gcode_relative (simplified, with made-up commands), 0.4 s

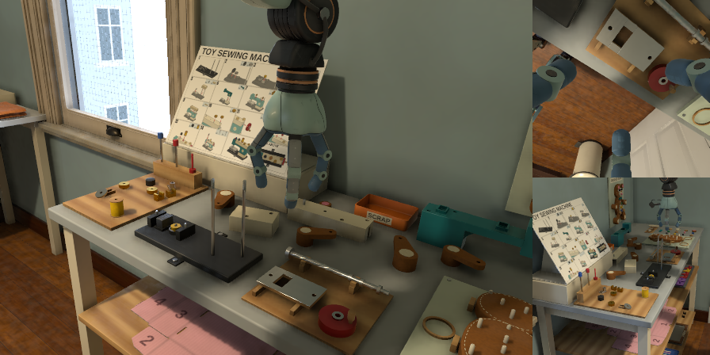R 483 -199 188, -2 -1 -100, 9 -100 1, 79, tips 0 -48 147, 41 24 147, -41 24 147. Base. Camera -25 -501 435, 77 52 -37, 58 -82 5

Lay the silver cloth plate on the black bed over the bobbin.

G91 G1 X-0.3 Y-0.6 Z-90.5 A0.4 B-0.7 C-5.0 S79.3
